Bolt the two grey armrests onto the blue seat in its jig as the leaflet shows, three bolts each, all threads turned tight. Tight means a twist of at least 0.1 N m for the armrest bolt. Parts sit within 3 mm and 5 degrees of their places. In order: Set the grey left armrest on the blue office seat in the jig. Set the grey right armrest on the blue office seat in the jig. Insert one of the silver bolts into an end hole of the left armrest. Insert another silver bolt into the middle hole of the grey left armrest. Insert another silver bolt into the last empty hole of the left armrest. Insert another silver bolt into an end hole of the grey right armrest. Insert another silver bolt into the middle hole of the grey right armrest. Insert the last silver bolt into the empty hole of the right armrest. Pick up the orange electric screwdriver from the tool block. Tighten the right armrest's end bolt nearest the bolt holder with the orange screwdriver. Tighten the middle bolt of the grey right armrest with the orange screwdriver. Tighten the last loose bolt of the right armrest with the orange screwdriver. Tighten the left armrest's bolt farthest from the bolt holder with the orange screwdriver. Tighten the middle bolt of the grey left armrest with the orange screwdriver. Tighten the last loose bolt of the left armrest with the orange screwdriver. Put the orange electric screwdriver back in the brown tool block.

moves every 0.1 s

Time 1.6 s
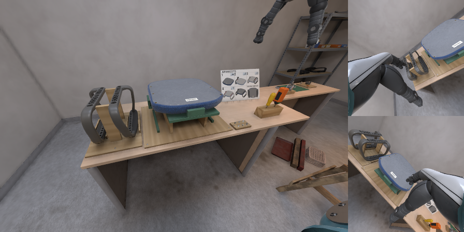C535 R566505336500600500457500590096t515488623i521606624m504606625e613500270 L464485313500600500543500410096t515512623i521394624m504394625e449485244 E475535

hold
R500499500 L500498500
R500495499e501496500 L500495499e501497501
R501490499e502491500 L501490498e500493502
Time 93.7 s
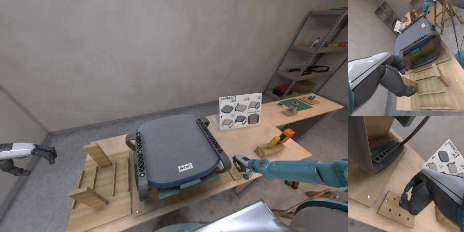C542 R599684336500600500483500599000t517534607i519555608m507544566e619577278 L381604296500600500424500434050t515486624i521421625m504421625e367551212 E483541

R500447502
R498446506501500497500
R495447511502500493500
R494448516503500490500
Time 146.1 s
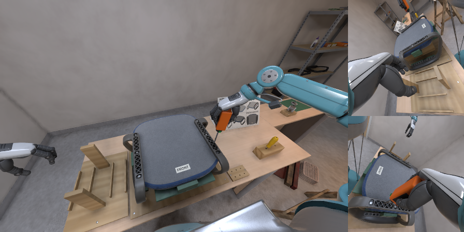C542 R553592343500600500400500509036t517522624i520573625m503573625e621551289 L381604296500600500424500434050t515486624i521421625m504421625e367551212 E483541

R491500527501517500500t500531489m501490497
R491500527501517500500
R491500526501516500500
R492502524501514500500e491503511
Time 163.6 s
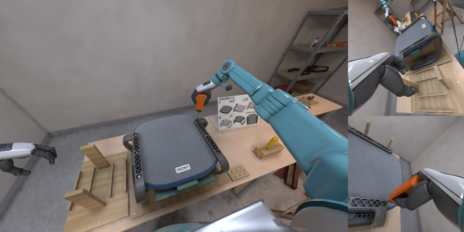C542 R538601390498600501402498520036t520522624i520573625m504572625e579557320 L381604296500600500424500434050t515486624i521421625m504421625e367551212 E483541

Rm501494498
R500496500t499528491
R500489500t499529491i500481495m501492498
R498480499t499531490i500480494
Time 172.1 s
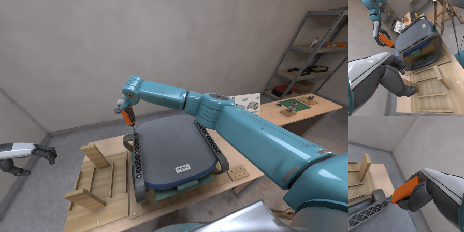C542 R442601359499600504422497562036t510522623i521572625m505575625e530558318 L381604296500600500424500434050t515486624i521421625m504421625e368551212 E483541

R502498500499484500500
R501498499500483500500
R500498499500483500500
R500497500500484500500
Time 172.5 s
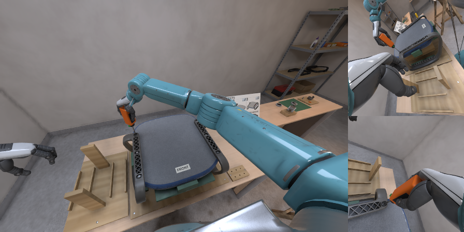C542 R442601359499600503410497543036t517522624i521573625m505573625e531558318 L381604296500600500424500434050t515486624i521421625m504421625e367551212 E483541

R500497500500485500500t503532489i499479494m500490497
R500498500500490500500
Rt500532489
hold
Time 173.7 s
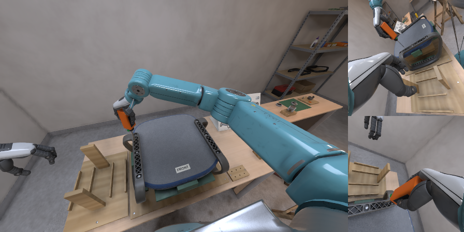C542 R448593341498600503408497540036t514522624i520572625m504574625e542556322 L381604296500600500424500434050t515486624i521421625m504421625e367551212 E483541

R513503457499507500500
R509508470499505500500
R505513484
R502510494
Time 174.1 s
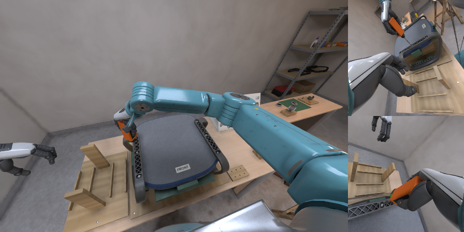C542 R452597330498600503411497545036t513522624i520572625m504574625e547560322 L381604296500600500424500434050t515486624i521421625m504421625e367551212 E483541

hold
hold
Rt501531490i501481495
hold
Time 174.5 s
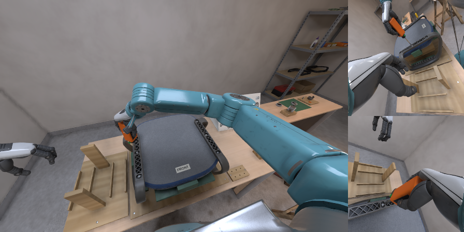C542 R452597330498600502411497545036t512522624i521572625m504574625e547560322 L381604296500600500424500434050t515486624i521421625m504421625e367551212 E483541

R500501500
R501503500
R501505500
R501506500
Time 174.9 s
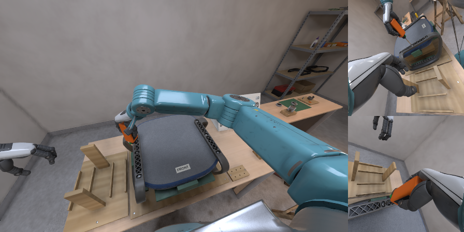C542 R452599330498600502411497545036t510522624i522572625m505575625e547561322 L381604296500600500424500434050t515486624i521421625m504421625e367551212 E483541

R500510500t505530491
R500513500
R501513500
Rt506531490m500488497
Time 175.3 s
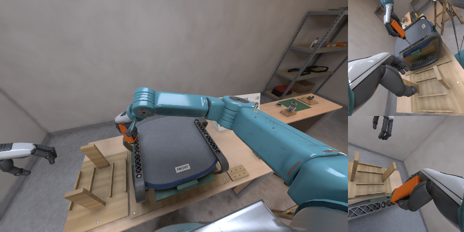C542 R452600330497600503411496545036t510523624i522572625m505575625e547563322 L381604296500600500424500434050t515486624i521421625m504421625e367551213 E483541

Rt508532490i498480495
hold
hold
hold
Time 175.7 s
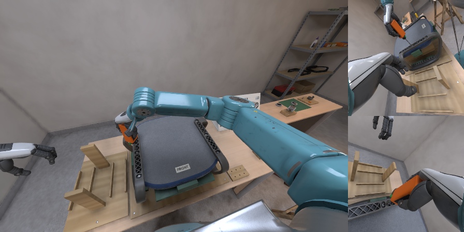C542 R452600330497600503411496545036t511523624i521572625m505575625e547562322 L381604296500600500424500434050t515486624i521421625m504421625e367551213 E483541

hold
hold
hold
hold
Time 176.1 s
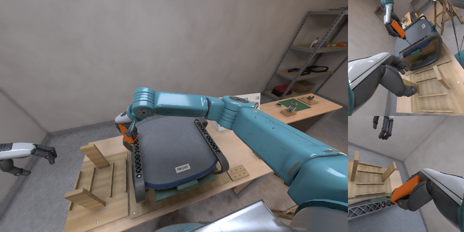C542 R452600330497600503411496545036t511523624i521572625m505575625e547563322 L381604296500600500424500434050t515486624i521421625m504421625e367551213 E483541

hold
hold
hold
hold
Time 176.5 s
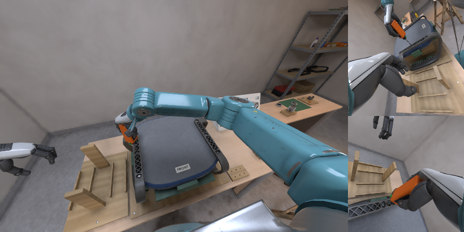C542 R452600330497600503411496545036t512523624i521572625m505575625e547563322 L381604296500600500424500434050t515486624i521421625m504421625e367551212 E483541

hold
hold
hold
hold
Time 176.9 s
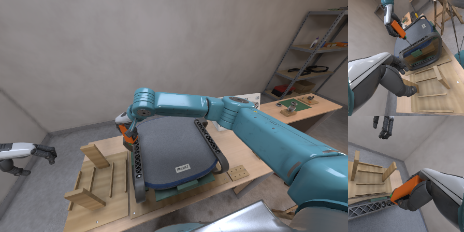C542 R452600330497600503411496545036t512523624i521572625m505575625e547563322 L381604296500600500424500434050t515486624i521421625m504421625e367551212 E483541

hold
hold
hold
hold
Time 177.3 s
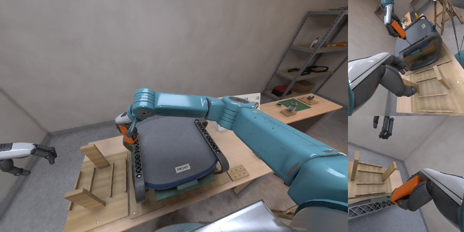C542 R452601330497600503411496545036t512523624i521573625m505575625e547563322 L381604296500600500424500434050t515486624i521421625m504421625e367551212 E483541

hold
hold
hold
R502506500
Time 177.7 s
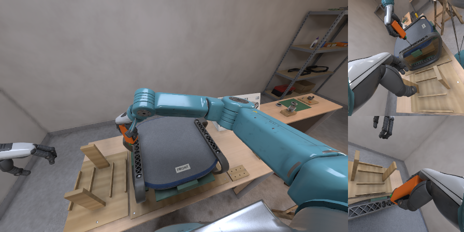C542 R452601330497600503411496545036t512523624i521573625m505575625e547563322 L381604296500600500424500434050t515486624i521421625m504421625e367551212 E483541

hold
R501505500
hold
hold
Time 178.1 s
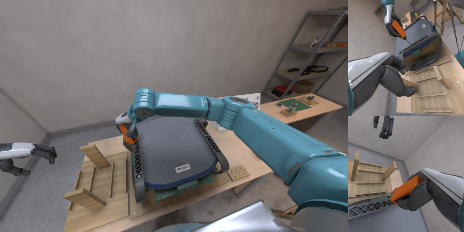C542 R452601330498600503411497545036t512523624i521573625m505575625e548563322 L381604296500600500424500434050t515486624i521421625m504421625e367551212 E483541

hold
hold
Rt504532489i500479494
hold
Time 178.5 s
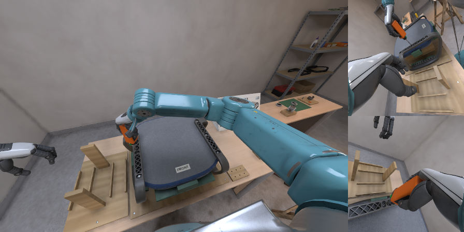C542 R452601330497600503411497545036t510523624i522572625m505575625e548563322 L381604296500600500424500434050t515486624i521421625m504421625e367551212 E483541

hold
R501505501
Rt510531490i498481494m499487496
hold
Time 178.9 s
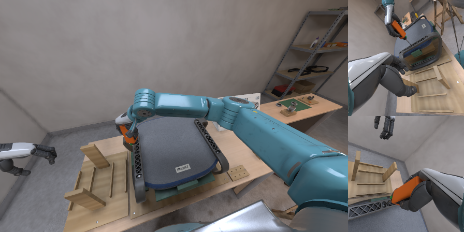C542 R452601330497600503410496544036t506523623i522571625m506576625e548563322 L381604296500600500424500434050t515486624i521421625m504421625e367551212 E483541

Rt514531490m499486496
hold
R502505502t517532490
hold
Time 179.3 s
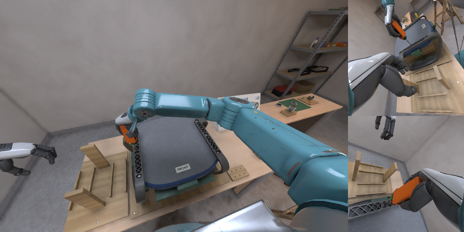C542 R452601330497600503410496543035t503523623i522570625m506577625e548563322 L381604296500600500424500434050t515486624i521421625m504421625e367551212 E483541

R502502502500497499500t520532490i498483495m498485496
R502499502500490499500
R502498502500486499500t521532490
R502498501499484499500
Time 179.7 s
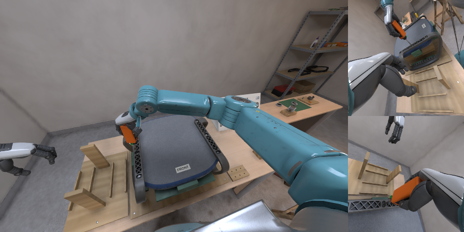C542 R452601330497600503403497526036t509523624i521572625m505576625e549563322 L381604296500600500424500434050t515486624i521421625m504421625e367551212 E483541

R501498500499484499500
R500498500500484500500e499495501
R500498499500484500500t512532489i499480495m499488497
R500497500500485500500
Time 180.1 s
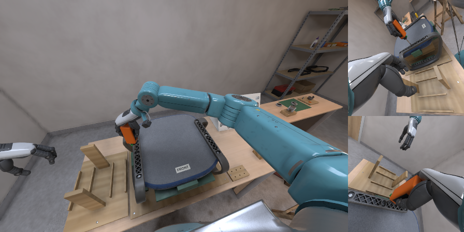C542 R453601330498600502400497501036t518522624i520573625m504573625e549561322 L381604296500600500424500434050t515486624i521421625m504421625e367551212 E483541

R500497500500490500500t506532489m500491497
Rt503531489i500480494
Rt500530490m501493497
Rt500529491i500481495
